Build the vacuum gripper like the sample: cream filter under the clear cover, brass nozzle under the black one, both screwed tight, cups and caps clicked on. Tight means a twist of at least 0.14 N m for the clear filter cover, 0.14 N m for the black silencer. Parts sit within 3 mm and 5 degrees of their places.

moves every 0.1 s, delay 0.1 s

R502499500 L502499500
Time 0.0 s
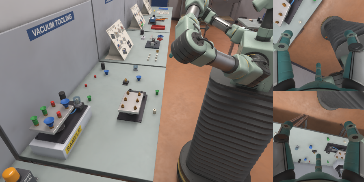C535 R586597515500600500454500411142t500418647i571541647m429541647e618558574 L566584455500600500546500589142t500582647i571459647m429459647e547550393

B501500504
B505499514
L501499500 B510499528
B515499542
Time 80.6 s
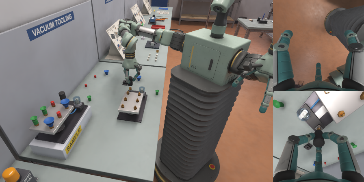C535 R493637481500600499401500486024t500481646i518510646m483511645e486576552 L608584371500600500438500578142t500582647i571459647m429459647e664558346

R500514501501490500500
R500511501500486501500
R500507501499484501500
R501505501499484500500
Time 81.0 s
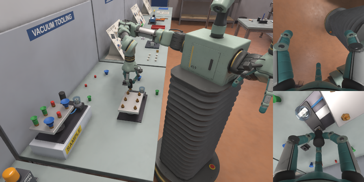C535 R493642481500600500404500472024t500481646i518510646m483511645e485578551 L608584371500600500438500578142t500582647i571459647m429459647e664558346

R501504501500484500500
R501504501500484500500
R501504501500485500500
R501502500500489500500i484492492m513490493
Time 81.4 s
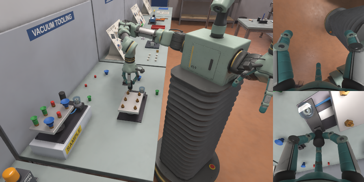C535 R493644481500600500411500455024t500481646i518510646m483511645e485578551 L608584371500600500438500578142t500582647i571459647m429459647e664558346

hold
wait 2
R501499501
hold
R501500501500497500500
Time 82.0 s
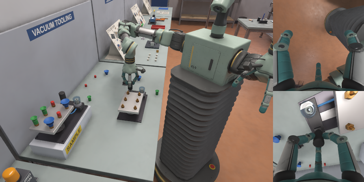C535 R493644481500600500413500451024t500481646i517511646m482510646e485578551 L608584371500600500438500578142t500582647i571459647m429459647e664558346

R501503501500491500500
R501504501500486500500
R500505501500484500500
R500504501500483500500
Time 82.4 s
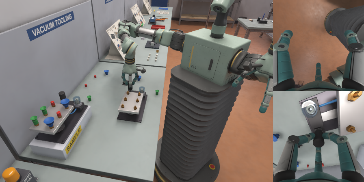C535 R493645481500600500417500444024t500481646i517511646m482510646e485578551 L608584371500600500438500578142t500582647i571459647m429459647e664558346

R500504501500483500500
R501503501500485500500i486491493m515492493
R501503501
hold
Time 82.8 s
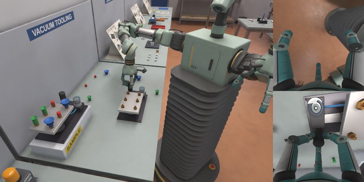C535 R493647481500600500429500429024t500481646i517511646m482510646e485579551 L608584371500600500438500578142t500582647i571459647m429459647e664558346

R500502501
hold
hold
R501502501500523500500t500518491i478486486m522488487
R501502501500546500500t500523487i472483480m528484481
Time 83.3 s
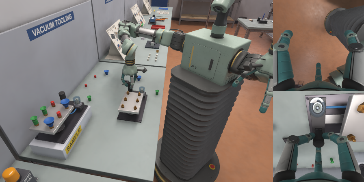C535 R493647481500600500432500427024t500481645i517510646m482510646e485579551 L608584371500600500438500578142t500582647i571459647m429459647e664558346

R501502500500565500500m528484481
R501501500500571500500t500523487e499505498
R500501500500573500500
R500501500500574500500
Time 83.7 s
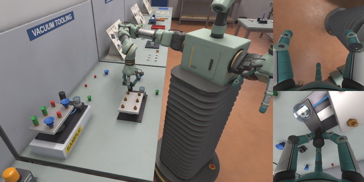C535 R493647481500600500401500487023t500481645i517510645m483510645e485581550 L608584371500600500438500578142t500582647i571459647m429459647e664558346

R500501500500574500500
R500501500500574500500
R500501500500574500500
R500501500500574501500
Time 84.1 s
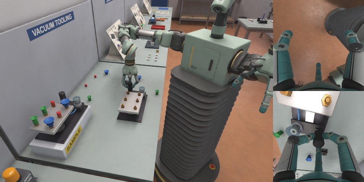C535 R493647481500600500417500556023t500481645i517510645m483510645e485583551 L608584371500600500438500578142t500582647i571459647m429459647e664558346

R499501500500574501500
R499501500500574501500
R499501500499574500500
R499501501499574500500
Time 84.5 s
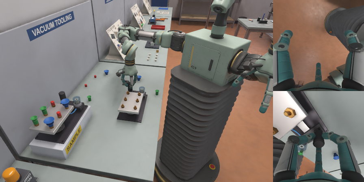C535 R493647481500600501496499600023t500482645i517510645m483511645e485587551 L608584371500600500438500578142t500582647i571459647m429459647e664558346

R499501501500574500500t500522488m528482481e500507500
R499501501500574500500
R499501501500574500500
R500501501500574501500
